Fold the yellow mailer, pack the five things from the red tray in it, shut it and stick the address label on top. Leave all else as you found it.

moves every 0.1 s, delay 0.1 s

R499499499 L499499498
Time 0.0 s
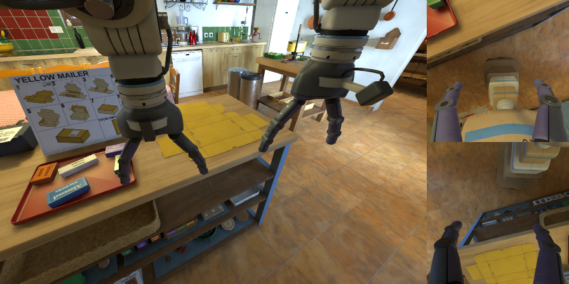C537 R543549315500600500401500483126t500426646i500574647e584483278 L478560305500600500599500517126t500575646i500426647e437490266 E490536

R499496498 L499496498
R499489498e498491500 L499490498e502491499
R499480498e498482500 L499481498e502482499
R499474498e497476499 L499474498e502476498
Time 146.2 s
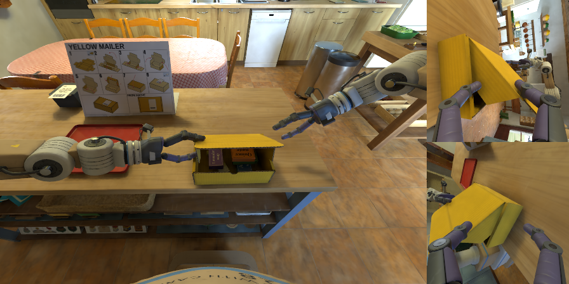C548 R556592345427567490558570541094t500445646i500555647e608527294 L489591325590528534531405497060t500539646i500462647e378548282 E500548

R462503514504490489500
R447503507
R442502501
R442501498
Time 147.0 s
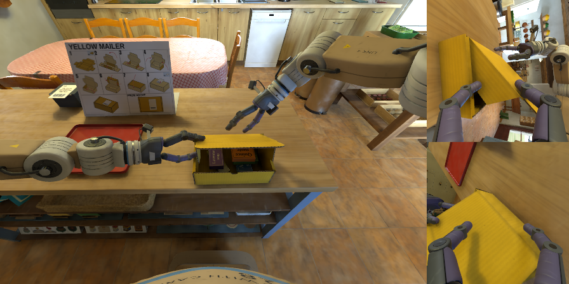C548 R518595349437576484561561551094t500445646i500555647e581528303 L488590325590528534531405497059t500539646i500464646e376547279 E500548

R487503492 L471478489488499498500i500512500
R496500496500501502500 L484474483480498496500t500501500i500512500
R501499498499501501500 L496472480475497496500t500493499i500508498
R501499499499501501500 L500470479473497496500t500478495i500523490
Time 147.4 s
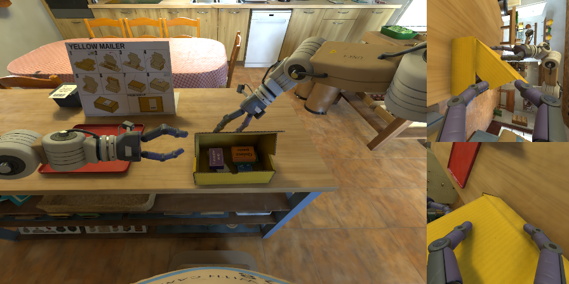C548 R513596347436575484560563550094t500445646i500555647e581529304 L477582320590531531527405517043t500539646i500479647e369540270 E500548

R501499499499501501500 L501470478472497495500t500491500i500503500
R501499499499502501500 L501470478471497495500t500498502i500499503e496482492
L501470479472497495500t500500503i500496505
L503472480473497496500i500501502
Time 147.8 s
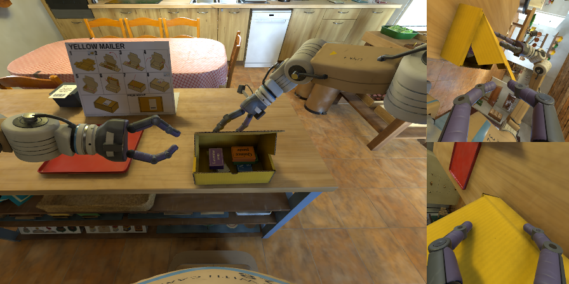C548 R512596348435574483560564547094t500445646i500555647e581530304 L477570311591536522519418554024t500527646i500486646e366533265 E500548

R501498498 L509476482477498496500t500494500i500504500
L516480485481498497500t500494500i500506500
L526486490487499498500t500494500i500506500
L535491495493500498500t500494500i500505500
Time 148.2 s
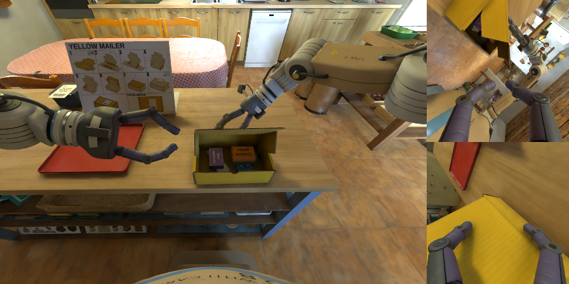C548 R512596348435574484560564547094t500445646i500555647e581530304 L482561305592537514513438577013t500520646i500490647e369529268 E500548

L542496498t500494500i500505500e527488537
L543498499t500494500
L543499500t500494500
L540500501t500494500
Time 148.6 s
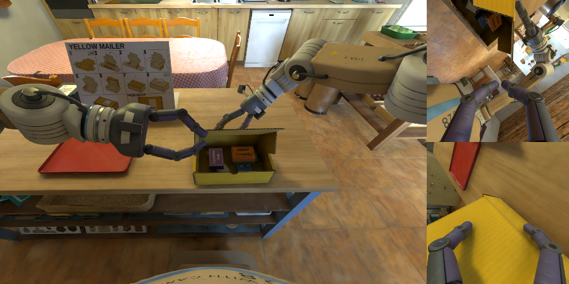C548 R512596348435574484560564547094t500445646i500555647e581530304 L498560304593536512513441580000t500512646i500496647e381525283 E500548

L534502503t500494500
L525503505t500494497i500508496
L515503503t500496498i500505497
L507501501
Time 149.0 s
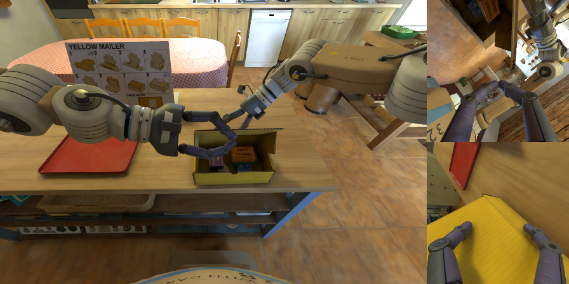C548 R512596347435574484560564547094t500445646i500555647e581530303 L511561306593536512513441580000t500508646i500495647e391525291 E500548

Lt500496498i500506497
hold
Li500505498
Lt500497499
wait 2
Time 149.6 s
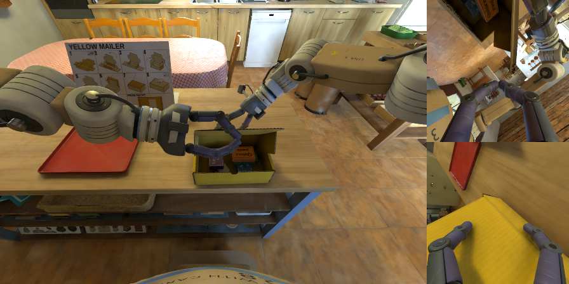C548 R512596347435574484560564547094t500445646i500555647e581530304 L511562306593536512512441580000t500508646i500495647e392525292 E500548

R501498499 L500499500t500497498
R501498500
hold
R500499498
Li500504498
Lt500497499
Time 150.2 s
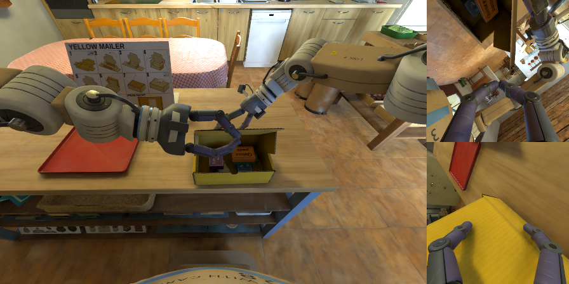C548 R512596348435574484560564547094t500445646i500555647e581530304 L511562307593536512512441580000t500509646i500495647e392525292 E500548

L500499503
L500500510
R500498498499500500500 L500500515
R500498498499501501500 L500500517500499500500
R500498498499501501500 L500503511e503501502
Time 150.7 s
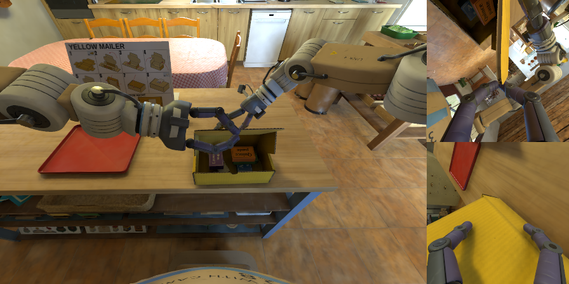C548 R512596348435574483560565547094t500445646i500555647e581530304 L511562312593535512512441579000t500508646i500495646e392526292 E500548

L500510500500498501500t500493497i500511495
L500517494501496501500t500483490i500526483
L500520493501495501500t500474483i500538470
Ri500498500 L499521494500496501500t500475482i500537469
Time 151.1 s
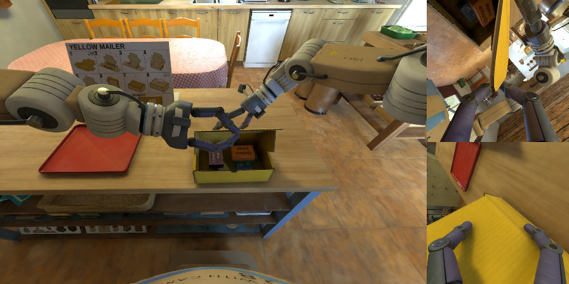C548 R512596349434573484560565546096t500445646i500557647e581530304 L512565311593535515510440579000t500506644i500496646e393529294 E500548

Ri500496500 L500522496500496501500t500482487i500531477
L499523500500496501500t500489493i500523485
Rt500501500 L500523502500496501500t500495497i500514492
Rt500507501i500487502 L500523506500496501500t500502500i500504498
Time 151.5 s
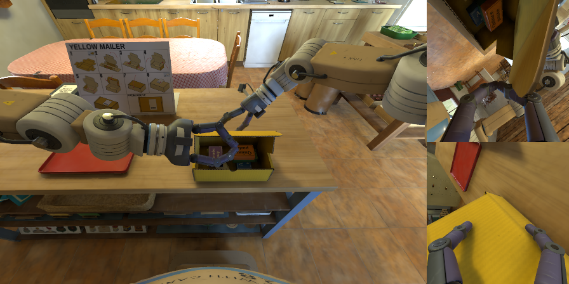C548 R513596349434573484560565547099t500445646i500561645e581530304 L512572309592535519507439579000t500506642i500495645e393534295 E500548

Rt500513500i500476502 L501526510500495501500t500505501i500499500
Rt500520499i500464500 L500527515500495501500
Rt500524498i500457498 L500523519500495500500t500507502
Rt500525499
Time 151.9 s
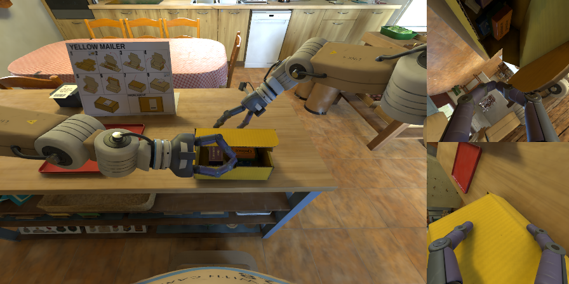C548 R513595350432572484560566545085t500450646i500552647e580531304 L512582310590535525503437577000t500504641i500491646e394542296 E500548

Rt500509500i500481498 L500495501498501499500t500503501i500510496e500494500
Rt500496501i500503501 L499484492498503500500t500490494i500525484
R500502494t500479501i500528502 L500479492499503500500t500481487i500535472
Rt500474499i500529501 L501479495492497496500t500483489i500532475
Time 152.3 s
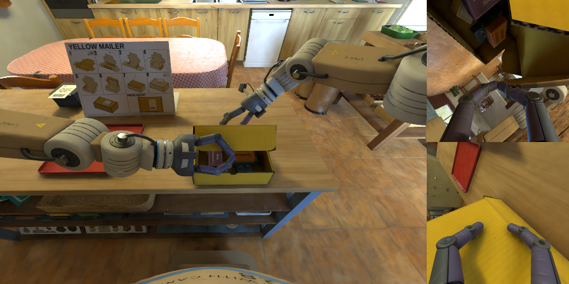C548 R512596348433572483560566545050t500463646i500530646e581530304 L512580310591535523504438579000t500505640i500495644e394538295 E500548

Rt500476498 L502483500479487489500t500491494i500523484
Rt500484497 L503486502469480484500t500516506i500492504
L503487502466477482500t500516506e503512502
Rt500496499i500501500 L504487503465476482500t500516505e508508505
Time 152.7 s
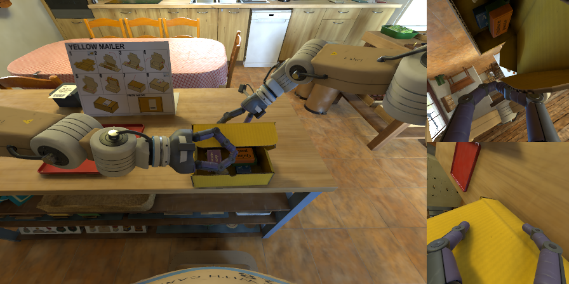C548 R512596348433573483560566545100t500438645i500554647e581530304 L512574310591530528485460591000t500505640i500494645e393540295 E500548

Rt500501501 L504488503466477482500t500510503i500499501e511502507
Rt500503501 L503491504472481485500t500508503i500502500
Rt500506502 L501494507484489491500t500512503i500500499
Rt500508502 L500498509493495496500t500500499i500516491
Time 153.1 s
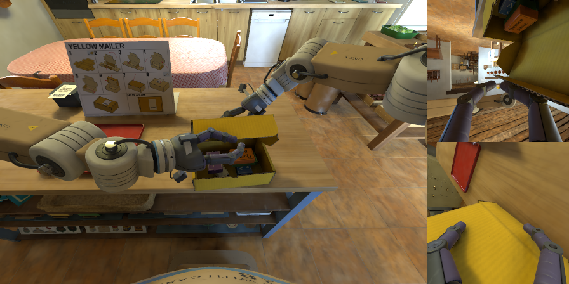C548 R512595348433572483560566544104t500434644i500555647e581530304 L514569311586526543452514587006t500513642i500490648e398541297 E500548

Rt500509502 L500501508496498498500t500485493i500531480
Rt500510502 L500501505497499498500t500476488i500537472
Rt500510501 L500500502t500483491i500524482
Rt500510501 Lt500489495i500516490
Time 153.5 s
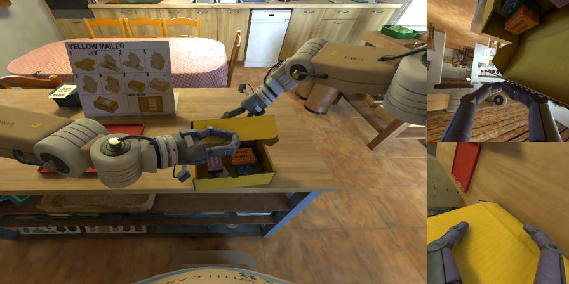C548 R512595348433572483560566545099t500439646i500555647e581530304 L514569315586525545450520584000t500512642i500502641e398541297 E500548

Rt500509501 Lt500496498i500508495
Rt500508501 Lt500503501i500499501
Lt500509502i500491504
Rt500506500 Li500491504
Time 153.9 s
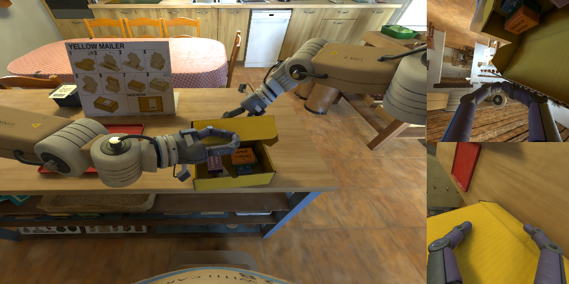C548 R512595348433572483560566545093t500445646i500555647e581530304 L514569315586525545450520584000t500514642i500500642e398541297 E500548

Lt500505502i500494503
Lt500492498i500513493
Rt500503500 Lt500481491i500530480
Lt500476487i500533474
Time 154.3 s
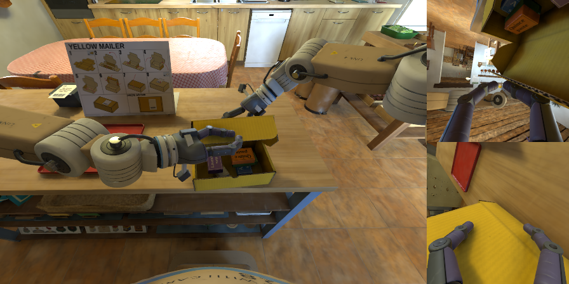C548 R512595348433572483560566545091t500447646i500555647e581530304 L514569315586525545450520584003t500516643i500496644e398541297 E500548

Rt500502500 Lt500483491i500523483
Rt500501500 Lt500490495i500515490
Lt500496498i500506496
Rt500500501 Lt500503501i500497502
Lt500509503i500490505
hold
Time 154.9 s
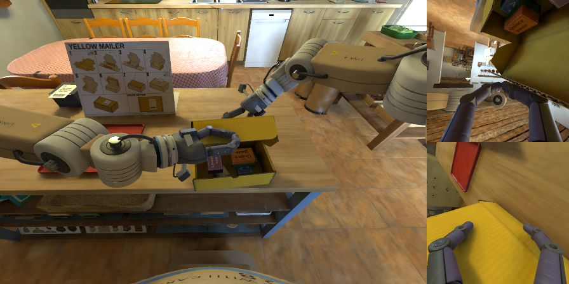C548 R512596348433573483560566545092t500447646i500555647e581530304 L513569315586525545450520584000t500514642i500500642e398541297 E500548

Rt500499500 Lt500499500i500503499
Lt500486494i500522486
Lt500476487i500535473
Lt500480489i500527479
